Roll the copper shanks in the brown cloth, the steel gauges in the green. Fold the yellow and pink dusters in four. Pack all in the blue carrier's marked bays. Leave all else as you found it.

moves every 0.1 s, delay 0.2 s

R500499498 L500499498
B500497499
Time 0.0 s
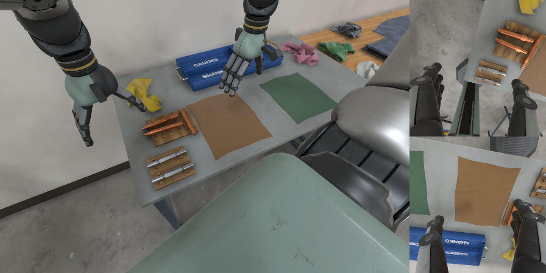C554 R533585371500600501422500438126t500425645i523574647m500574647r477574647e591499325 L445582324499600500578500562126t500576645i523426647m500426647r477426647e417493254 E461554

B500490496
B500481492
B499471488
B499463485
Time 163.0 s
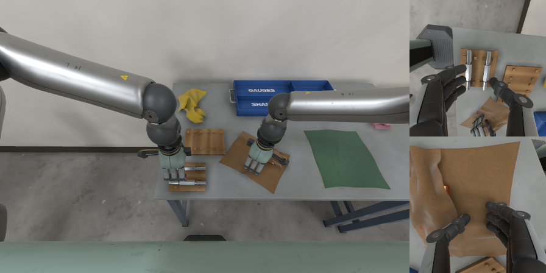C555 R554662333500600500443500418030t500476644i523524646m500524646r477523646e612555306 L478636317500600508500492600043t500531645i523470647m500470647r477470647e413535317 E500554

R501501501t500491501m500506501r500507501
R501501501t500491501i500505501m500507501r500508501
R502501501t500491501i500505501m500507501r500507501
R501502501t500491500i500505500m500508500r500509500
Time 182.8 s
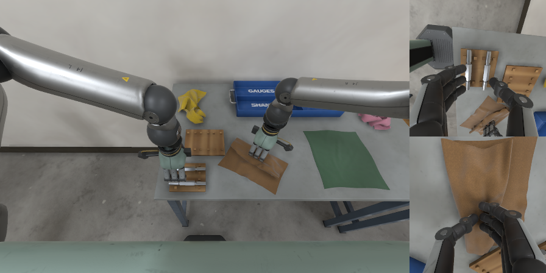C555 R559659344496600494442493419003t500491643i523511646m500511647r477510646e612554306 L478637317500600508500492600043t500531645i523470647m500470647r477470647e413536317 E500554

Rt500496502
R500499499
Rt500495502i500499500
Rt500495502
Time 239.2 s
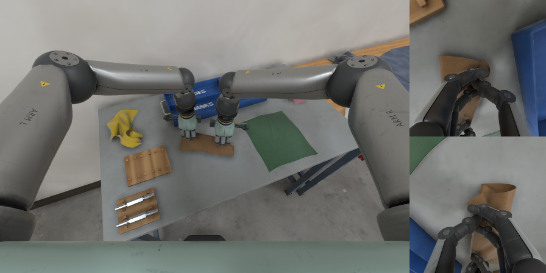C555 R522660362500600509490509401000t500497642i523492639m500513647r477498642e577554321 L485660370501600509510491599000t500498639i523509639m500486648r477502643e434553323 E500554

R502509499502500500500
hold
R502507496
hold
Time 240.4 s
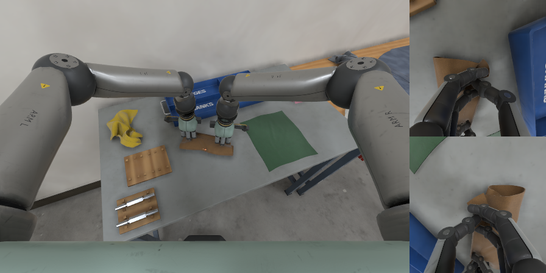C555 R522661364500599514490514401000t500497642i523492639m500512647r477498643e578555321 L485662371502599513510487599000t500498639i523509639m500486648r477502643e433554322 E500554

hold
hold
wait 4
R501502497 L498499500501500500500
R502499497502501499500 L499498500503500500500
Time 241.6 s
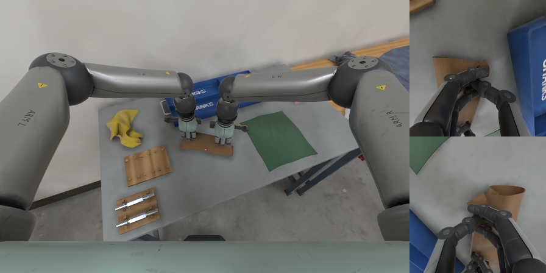C555 R522661363502599516490516402000t500497642i523492639m500513647r477498643e578555321 L486661371502599517510483598000t500498639i523509639m500486648r477502643e431554322 E500554

R503500501t500503498i500511505m500490497r500505502 L498499503t500502501i500489505m500513496r500496501
R502500501t500491503i500519507m500498499r500512504 Lt500514505i500481507m500504498r500488503
R501500501i500514505m500497499 L498499502t500513506i500487506m500506498r500491504
R500499502t500488503i500512503m500500499r500512503 Lt500517505i500489503m500503497r500489502
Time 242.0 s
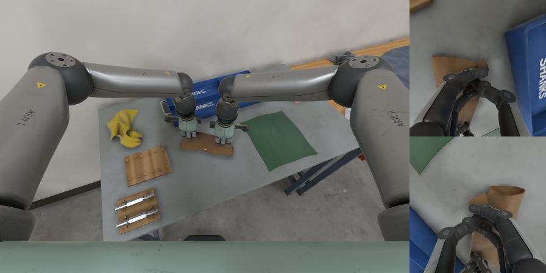C555 R522660364502599517490517402000t500497642i523495641m500513647r477500643e578554321 L486661372502598518510482598000t500498640i523505641m500486649r477500644e432554322 E500554

R499499502t500494502i500504501m500499500r500504501 L501499501t500510503i500496501m500502498r500496501
R499500502t500495501i500505501m500503501r500506501 L501499501t500507501i500494500m500496500r500494500
R500501502m500503500 L500500501t500502500
R501503503t500498500r500505500 L500501502
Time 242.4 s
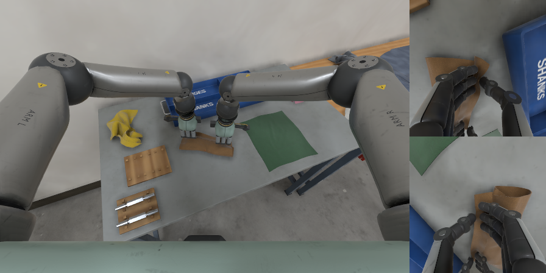C555 R523660365502599517490517402006t500487645i523511646m500511646r477511646e578555321 L485661373502598518510482598006t500514645i523490646m500490646r477489646e432554322 E500554

R500506504 L500503502
R500507505 L501504503
R501508506 L501504504
R501507506r500504502 L501503505r500497501
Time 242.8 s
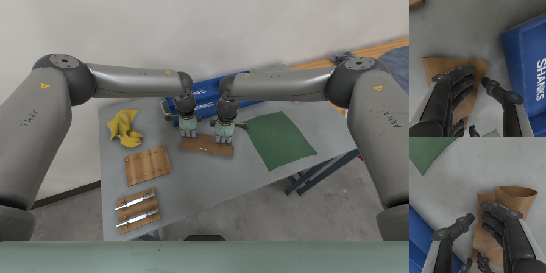C555 R523662367502599517490517402011t500484645i523514647m500514646r477513646e577555321 L485662375502598518509482598011t500516645i523486646m500487647r477486646e433554322 E500554

R500506507 L500502506
R500505508r500505503 L500501508
R500504509r500505502 L500501509
R501502510 L501500510
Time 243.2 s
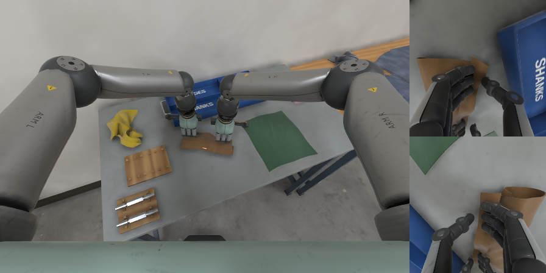C555 R523663371501599517490517402012t500484645i523514647m500514646r477513646e575557322 L486663378502598518510482598011t500516645i523486646m500486647r477486646e435556323 E500554

R501500509 L501499509r500501500
R502501508 L500499509
R501501508r500500501 L500499509
R501501506 L500499506
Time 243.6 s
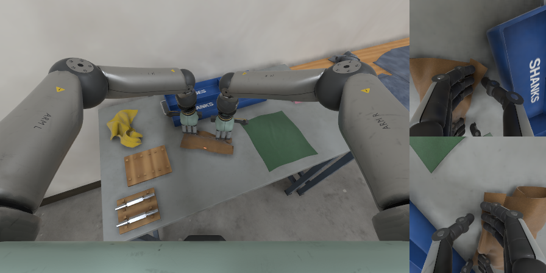C555 R524664375502599517490517402012t500484645i523514647m500514646r477517647e573557322 L486663382502598517509482598012t500516645i523486646m500486647r477485647e439557323 E500554

R501501504r500499501 L500499504
Rr500499500
Rr500499500 Lt500503500
Rr500499500 Lt500504501
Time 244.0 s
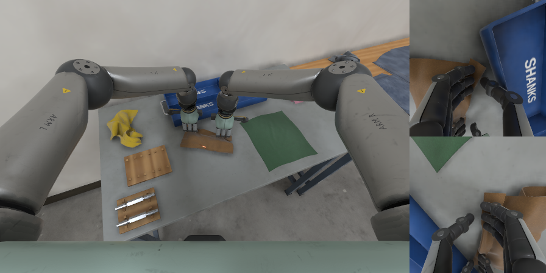C555 R524664378502599517490517402012t500484645i523514647m500514646r477516647e571558322 L486663385502598518510482598009t500513644i523486646m500486647r477486647e441557323 E500554

R500501500r500499500 Lt500505501
Rr500499500 Lt500506501
Rr500499500 Lt500507502
Lt500507502
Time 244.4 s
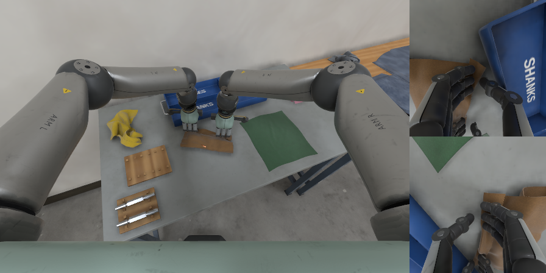C555 R524664378502599517490517402012t500484645i523514647m500514646r477515647e571558322 L487663385502598518510482598008t500512644i523486646m500486647r477486647e441557323 E500554

Lt500507502
L499500502t500508502
hold
hold
Lt500508502
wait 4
Lt500508501
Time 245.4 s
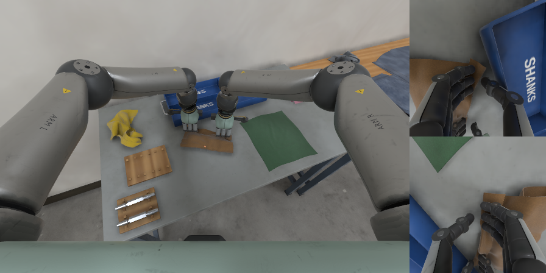C555 R524664378502599517490517402012t500484645i523514647m500514646r477514647e571558323 L487663385502598519510481598011t500515645i523486646m500486647r477486647e441557323 E500554

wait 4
Rr500501500 Lt500505501
Lt500505502
hold
hold
Lt500504501
hold
hold
R500494499 L498496500
R500489499500501500500 L498492497498500500500t500503501
R499486498499501500500 L498489495496500500500
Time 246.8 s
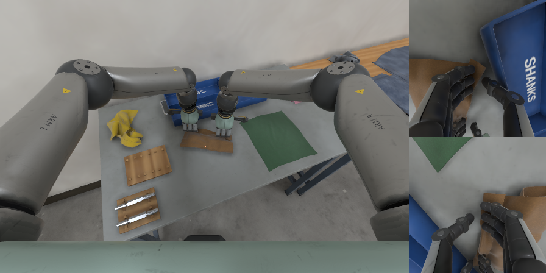C555 R524664378502599517490517402012t500484645i523514647m500514646r477514646e571558323 L487663385502598519510481598013t500517645i523486646m500486647r477486647e441557323 E500554

R498486494497500500500 L499488492495500500500t500499500
R498486491496500500500 L499487490495500501500t500497499
R498488489496500501500 L499487490496500501500
R499490489 L499489489t500497499
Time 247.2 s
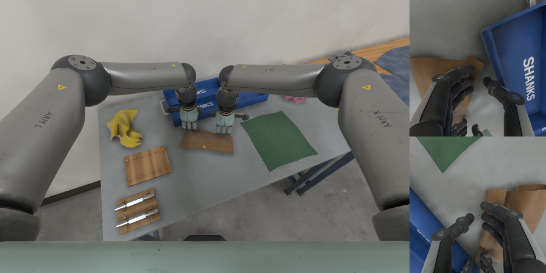C555 R524659376502599515490515402012t500484645i523514647m500514646r477514647e572555322 L486659383502599514510486598015t500519646i523486646m500486647r477486647e440555323 E500554

R499491488499500500500 L499491487499500500500
R498492487 L498493485
R498493486 L498493484
R499495488 L498494486
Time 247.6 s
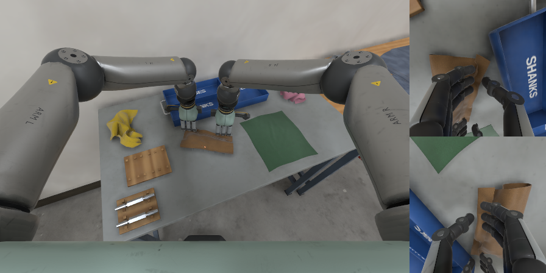C555 R523655372501599511490511401012t500484645i523514647m500514646r477514647e574552322 L486655378501599511510489599013t500516645i523486646m500486647r477486647e438551323 E500554

R500496492 L499496489
R500498496 L500498494
R500499498
hold
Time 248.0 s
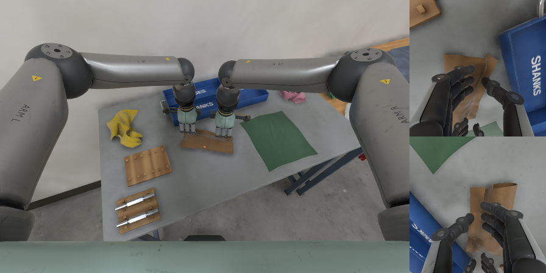C555 R523653368501599511490511401012t500484645i523514647m500514646r477514647e577551322 L485653373501599511510489599012t500516645i523486646m500486647r477486647e433549323 E500554

hold
Rt500499500i500502500m500502500r500501500 L498498496
L496497494499499500500
R499499498t500496500i500504500m500504500r500503500 L493496490
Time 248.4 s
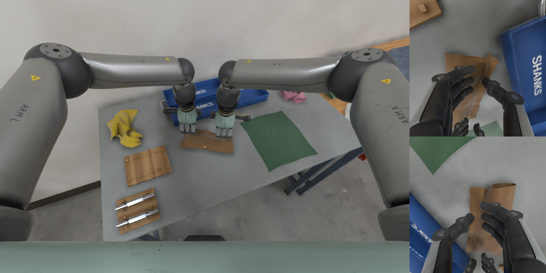C555 R522653367501599511490511401012t500484645i523514647m500514646r477514647e577551321 L485653373501599510510490599012t500516645i523486646m500486647r477486647e433549322 E500554

R498499498499501500500t500499500i500501500m500501500r500501500 L490495486499498500500
R498499497t500496500i500504500m500504500r500504500 L488493483499498500500
R498499497t500499500i500501500m500501500r500501500 L486492480499497500500
R498499497500501500500t500496500i500504500m500504500r500504500 L485491477498497500500
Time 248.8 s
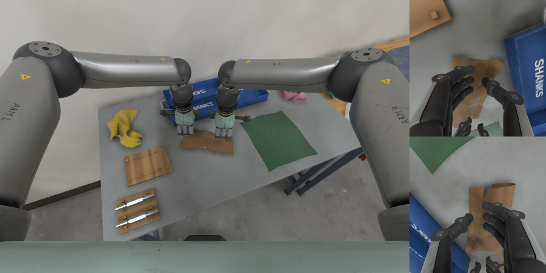C555 R522653367501599510489510401017t500482645i523517647m500517646r477516647e576551321 L482651369501600509508491599012t500516645i523486646m500486647r477486647e429548322 E500554

R497498497t500499500i500501500m500501500r500501500 L483491474498496500500
R497498496499501500500t500496500i500504500m500504500r500504500 L482491473498496500500
R497499496499501500500t500499500i500501500m500501500r500501500 L481490473498496500500
R496499496499501500500t500496500i500504500m500504500r500504500 L482489472497496500500
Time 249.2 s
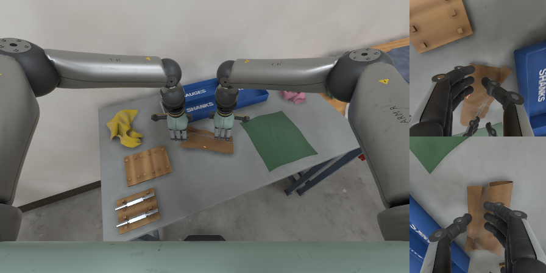C555 R521653366502600510488510401022t500479645i523519647m500519646r477519647e576551322 L476648359500600507503493600012t500516645i523486646m500486647r477486647e418546319 E500554

R496499496499502500500t500499500i500501500m500501500r500501500 L482490471497496500500
R497499496t500496500i500504500m500504500r500504500 L482491472497496500500
R497499497499501501500t500499500i500500499m500501500r500501500 L482491474497495500500
R496499497499501501500t500496500i500503500m500503500r500504500 L483492475497495500500e483491489
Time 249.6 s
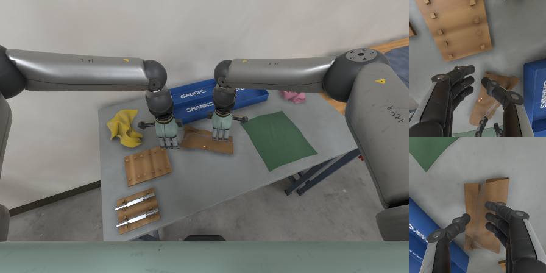C555 R520652365502600508486508401028t500477645i523522647m500522646r477522647e574552322 L468644347500600504497496600012t500516645i523486646m500486647r477486647e407544315 E500554

R496499496499502500500t500499499i500501500m500501500r500501500 L485493476498496500500e488487490
R495499496t500496499i500504500m500503500r500504500 L486494477498495501500e486489490
R493498497500502500500t500499500i500501500m500501500r500501500 L488494479499495500500
R491501496499503500500t500496500i500504500m500504500r500504500 L488495478499494500500
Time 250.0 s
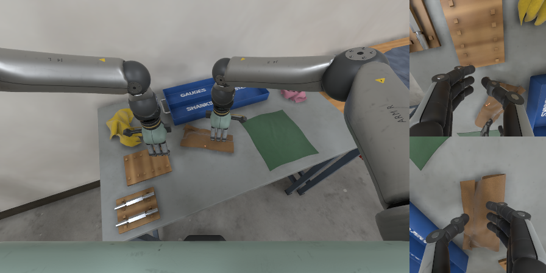C555 R518651364501600506483507402033t500474645i523524647m500525647r477525647e573551322 L460639337500600501491499600012t500516645i523486646m500486647r477486647e398538310 E500554

R489501496499503501500t500498500i500501500m500501500r500501500 L487495477499493500500
R488502495499503501500t500495500i500505500m500504500r500504500e487499502 L487496478499493500500
R487503494499504500500t500498500i500501500m500501500r500501500e482495502 L487495478500492500500
R486502494499504500500t500496500i500504500m500504500r500504500e482497501 L488495478500492501500
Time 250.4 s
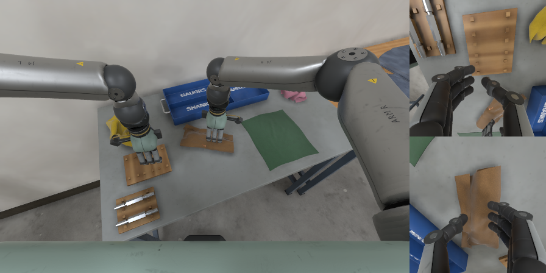C555 R514650363501600505480505402038t500472645i523527647m500527647r477528647e570552323 L454636327501600500481500598012t500516645i523486646m500486647r477486647e391536305 E500554

R486502495499504500500t500499500i500501500m500501500r500501500 L489496479500493501500
R489502496499503500500t500495500i500504500m500505500r500504500 L491497482500494500500
R490502496499502501500t500498500i500501500m500501500r500501500 L493497485499494500500
R493501497500502501500t500495500i500504500m500504500r500504500 L495497490499496500500
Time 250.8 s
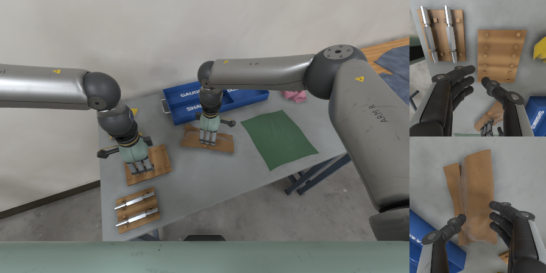C555 R508652361501600503474504404044t500468645i523530647m500530647r477530647e564551323 L449635319500600500470500595012t500516645i523486646m500486647r477486647e385536299 E500554

R496500497t500493500i500507500m500507500r500507500 L498498493500498500500
R499500498t500490500i500510500m500510500r500510500 L499499496
R500500498500500500500t500489500i500511500m500511500r500511500
Rt500491500i500509500m500509500r500509500
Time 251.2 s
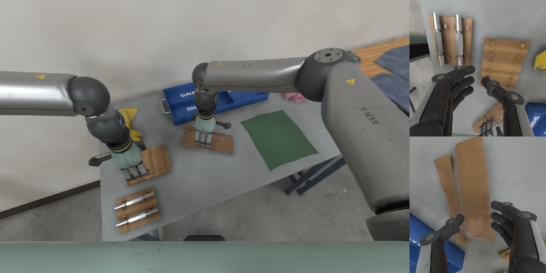C555 R504653360501600503471503404052t500464645i523534647m500534647r477534647e561552323 L446634314501600500464500593012t500516645i523486646m500486647r477486647e381537296 E500554

R501499499
hold
Rm500501500
R502499499 L502499499
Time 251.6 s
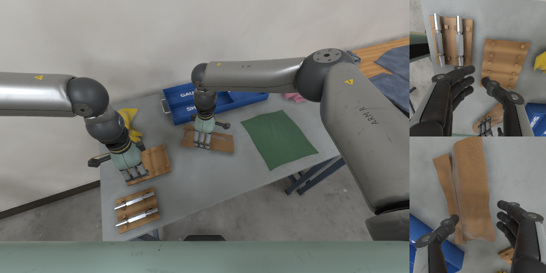C555 R504653360501600503471503404074t500454645i523545647m500546647r477545647e561552323 L446634314501600500464501593012t500516645i523486646m500486647r477486647e381537295 E500554

R503499499 L503499499
hold
hold
hold
R500505498
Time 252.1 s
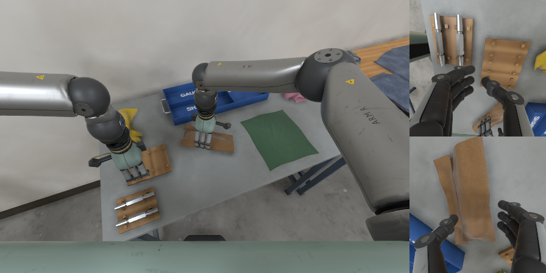C555 R504653360501600503471503404075t500453645i523546647m500546647r477546647e561552323 L446634314501600500464500593012t500516645i523486646m500486647r477486647e381537296 E500554

R500510498
R501512499
R502511500
R502507499
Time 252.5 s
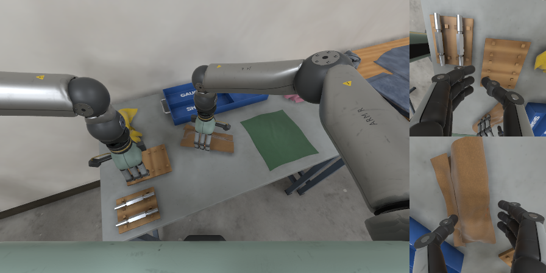C555 R504656360501600502471503404075t500453645i523546647m500546647r477546647e560554323 L446634314501600500464500593012t500516645i523486646m500486647r477486647e381537296 E500554

R501502498
hold
hold
hold
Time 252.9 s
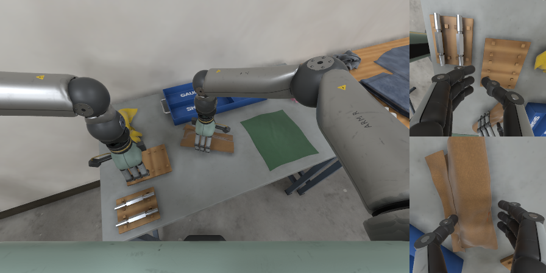C555 R504659360501600503471503404075t500453645i523546647m500546647r477546647e560556323 L446634314501600500464501593012t500516645i523486646m500486647r477486647e381537296 E500554

R501500499
R501501499
R501502499
R501503499
R501504499
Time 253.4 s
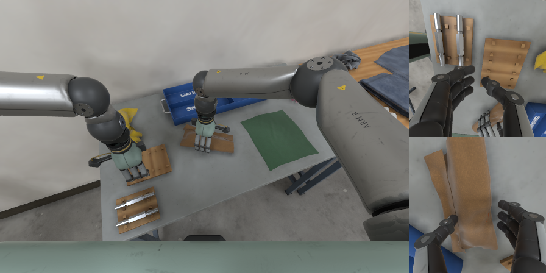C555 R504659360501600503471503404075t500453645i523546647m500546647r477546647e560556323 L446634314501600500464501593012t500516645i523486646m500486647r477486647e381537296 E500554

R501505499
R501505499
R501504499
R501502499
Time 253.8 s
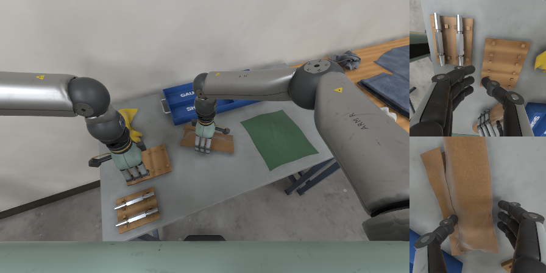C555 R504662360501600503471503404075t500453645i523546647m500546647r477546647e559557323 L446634314501600500464501593012t500516645i523486646m500486647r477486647e381537296 E500554

R501501498
R501501498
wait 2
R501501500t500501500r500500499
R502501501500500500500t500506500i500497500m500497500r500497500
